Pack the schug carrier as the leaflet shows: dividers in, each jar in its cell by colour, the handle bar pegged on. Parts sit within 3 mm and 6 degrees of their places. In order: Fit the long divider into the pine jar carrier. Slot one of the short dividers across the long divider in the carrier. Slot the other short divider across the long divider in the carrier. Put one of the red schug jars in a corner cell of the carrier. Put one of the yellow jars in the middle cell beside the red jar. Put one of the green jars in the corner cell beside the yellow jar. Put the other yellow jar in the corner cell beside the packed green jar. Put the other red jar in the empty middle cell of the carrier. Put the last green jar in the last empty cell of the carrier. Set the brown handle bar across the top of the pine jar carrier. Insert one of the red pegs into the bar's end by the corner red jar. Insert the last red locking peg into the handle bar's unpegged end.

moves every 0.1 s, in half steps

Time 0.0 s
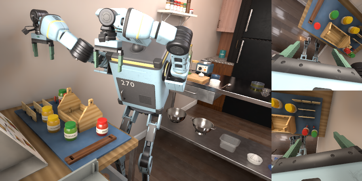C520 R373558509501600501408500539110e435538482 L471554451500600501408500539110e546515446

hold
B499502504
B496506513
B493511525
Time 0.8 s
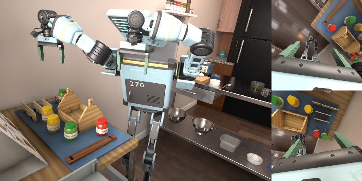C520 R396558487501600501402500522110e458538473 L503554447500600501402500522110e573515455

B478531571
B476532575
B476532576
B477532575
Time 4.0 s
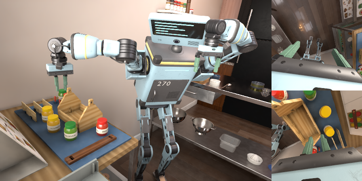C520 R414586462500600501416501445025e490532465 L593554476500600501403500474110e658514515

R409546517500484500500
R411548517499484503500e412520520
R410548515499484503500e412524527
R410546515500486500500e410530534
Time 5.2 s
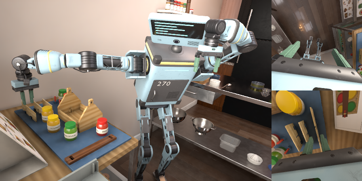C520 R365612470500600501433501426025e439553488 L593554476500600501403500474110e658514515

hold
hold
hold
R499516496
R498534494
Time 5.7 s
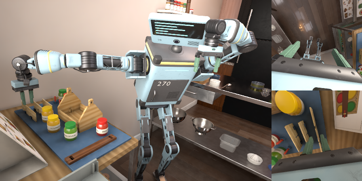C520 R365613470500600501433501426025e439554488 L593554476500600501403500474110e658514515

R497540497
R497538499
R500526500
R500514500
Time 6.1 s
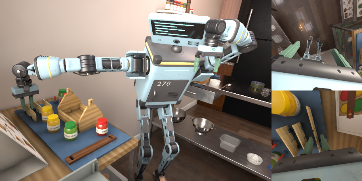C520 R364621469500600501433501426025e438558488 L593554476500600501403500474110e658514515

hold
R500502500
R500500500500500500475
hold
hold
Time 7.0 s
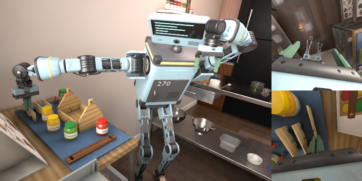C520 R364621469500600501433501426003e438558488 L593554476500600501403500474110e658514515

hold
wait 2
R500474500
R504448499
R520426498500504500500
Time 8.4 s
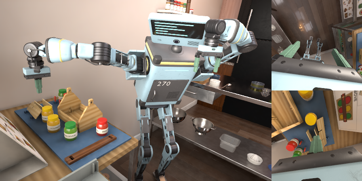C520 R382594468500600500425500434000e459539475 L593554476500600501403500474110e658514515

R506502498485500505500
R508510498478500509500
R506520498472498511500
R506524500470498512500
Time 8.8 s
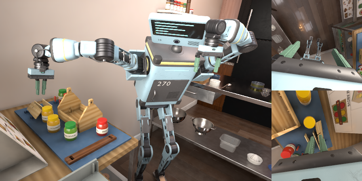C520 R384597468493598482426482435016e463535474 L593554476500600501403500474110e658514515

R504524501470500512500
R504526499468500512500
R501528497468498512500
R501528497468498512500e491490511
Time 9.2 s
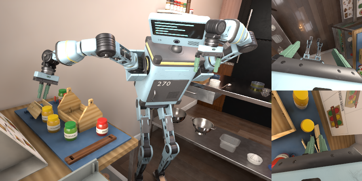C520 R384603467485590459430461441016e464530476 L593554476500600501403500474110e658514515

R500526500468500511500e487504506
R500524500472500511500e485508505
R500522500476498510500e484512503
R500516500479500507500e487514500
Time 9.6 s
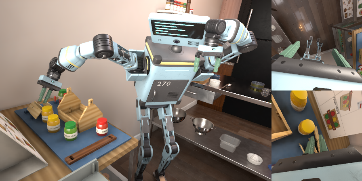C520 R384607467479579443433446449016e461531477 L593554476500600501403500474110e658514515

R500510500485500505500e493514498
R502504499
hold
hold
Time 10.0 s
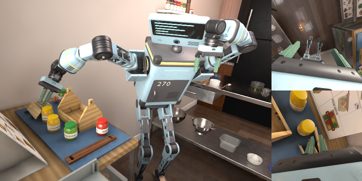C520 R385609467478575437434441453016e460533477 L593554476500600501403500474110e658515515

hold
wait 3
R494512496498498501500
R488522489
R487524487498498501500
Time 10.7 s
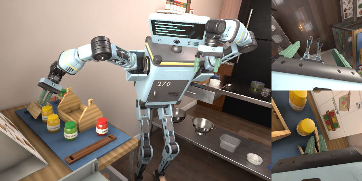C520 R383611466478574437435441453016e458534477 L593554476500600501403500474110e658515515

R494520487
R496516489500500500500
R498512488
R496512489
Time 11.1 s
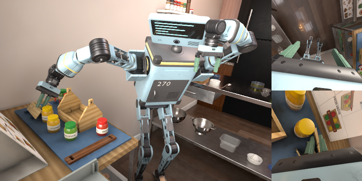C520 R382615464479574436435440452016e457537477 L593554476500600501403500474110e658515515

R496512489
R495510491
R496506493
R498504494
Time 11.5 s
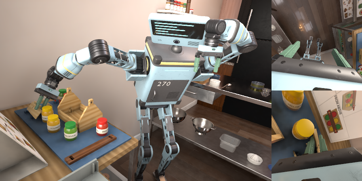C520 R381617461479574436435440452016e456538477 L593554476500600501403500474110e658515515

hold
hold
R498500501500500500484
hold
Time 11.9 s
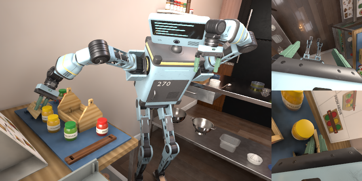C520 R381617461479574436435440453016e456538477 L593554476500600501403500474110e657515515

hold
hold
hold
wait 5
R500496500510496492500
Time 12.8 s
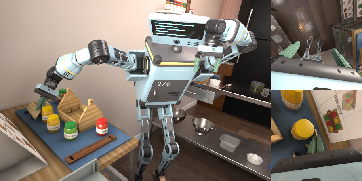C520 R381617461479575437435441452003e456538477 L593554476500600501403500474110e657515515

R497492499523492486500
R496492501530490484500
R497492503530490482500
R497496505529490480500
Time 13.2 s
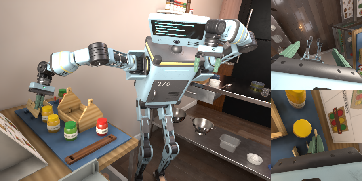C520 R381616461492587451433459438003e456541476 L593554476500600501403500474110e658515515

R497502503531490479500
R497508503529492480500
R496512501529492478500
R496516499526494477500
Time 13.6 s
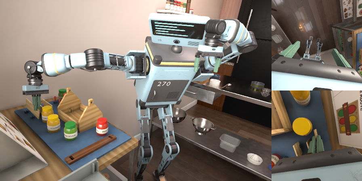C520 R380617462511596476433489427003e450548479 L593554476500600501403500474110e658515515

R495516497523496480500
R497510499513498487500
hold
hold
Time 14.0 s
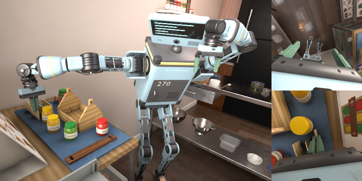C520 R379619462519597484433501425003e444554483 L593554476500600501403500474110e658515515

hold
hold
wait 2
R500504500502500499500
R500508500
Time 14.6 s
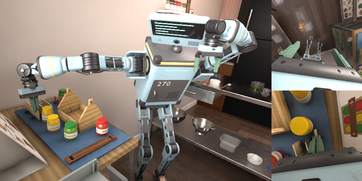C520 R379619462519597484433501425003e444554483 L593554476500600501403500474110e657515515

R500508500
R500504500
R500504500
R500504500501500502510
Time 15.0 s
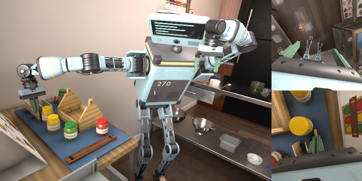C520 R379620462519597484433501425003e443555483 L593554476500600501403500474110e657515515

hold
hold
hold
R498500501
R490500508503500503500
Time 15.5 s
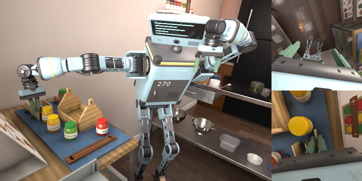C520 R379621462519597484433501425013e444555483 L593554476500600501403500474110e657515515

R480502517509500508500
R469502529513500515500
R461504536516500518500
R461502536516500518500
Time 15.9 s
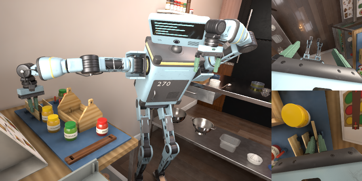C520 R374621466511599491433501425013e443557483 L593554476500600501403500474110e657515515

R468502530513500515500
R478502518509500510500
R485502513506500506500
hold
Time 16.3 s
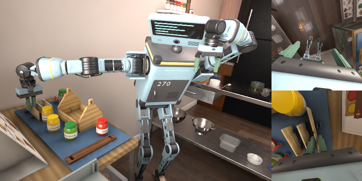C520 R368622472502600500433501426013e442559483 L593554476500600501403500474110e657515515

R499500503501500502500
hold
R500500500500500500487
hold
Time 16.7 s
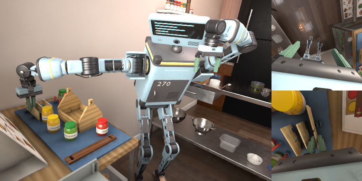C520 R367622472500600501433501425004e443559483 L593554476500600501403500474110e657515515

R500500500
hold
hold
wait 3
R500476500
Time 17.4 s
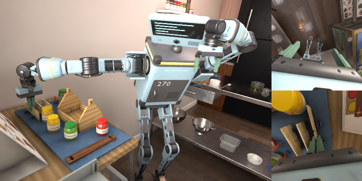C520 R367621472501600501433501426003e443559483 L593554476500600501403500474110e657515515

R500452500
R499428498
R504410499
R516404499499506498500
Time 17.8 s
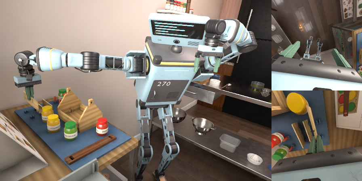C520 R368604472500600501433501426003e443552484 L593554476500600501403500474110e657515515

R532406496500510500500
R553416493502514499500
R571428492502516499500
R584440492500516500500
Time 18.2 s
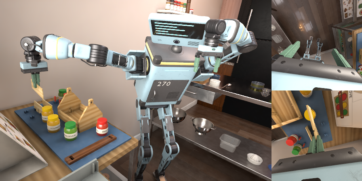C520 R380587471500600500425500434003e454542477 L593554476500600501403500474110e657515515

R589448490500516500500
R596458490501518497500
R598466491501520497500
R600474490501518497500
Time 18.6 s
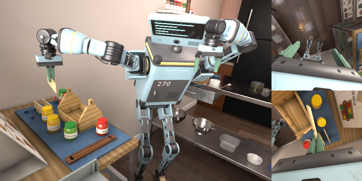C520 R401578469500600500417500445003e474536468 L593554476500600501403500474110e657515515

R601480488502518499500
R604490489502518499500
R604500489499516498500e603488487
R599518488499514498500e604484495
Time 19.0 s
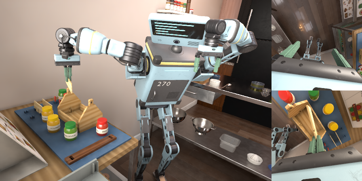C520 R424576467500600499410500455003e496535463 L593554476500600501403500474110e657515515

R590536492502512499500e593506495
R555566495502508499500
R522592497502504499500
R504596499
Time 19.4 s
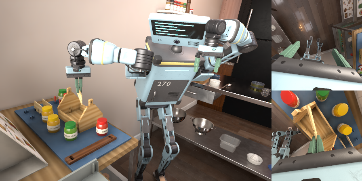C520 R434592466500600501408501460003e509541461 L593554476500600501403500474110e658515515

R500588500
R501566502
R501544502
R500522500
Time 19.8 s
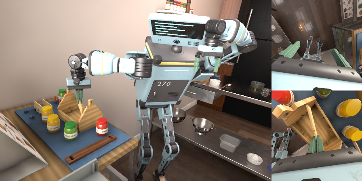C520 R434605466501600501408501460003e510549459 L593554476500600501403500474110e657514515

R498508501
hold
hold
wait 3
R500506500499484503500
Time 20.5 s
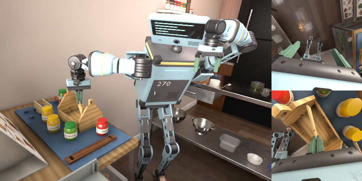C520 R434605466501600501408501460003e510549459 L593554476500600501403500474110e658514515

R500512500496468506500
R501514502496462506500
R501514502496462506500
R500514500496464506500e507492502
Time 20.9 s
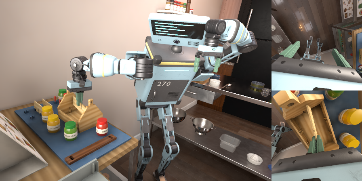C520 R434608466498600497420496440003e511550459 L593554476500600501403500474110e658514515

R501514502496466506500
R503514501492478509500
R503516503490492509500
R503510503
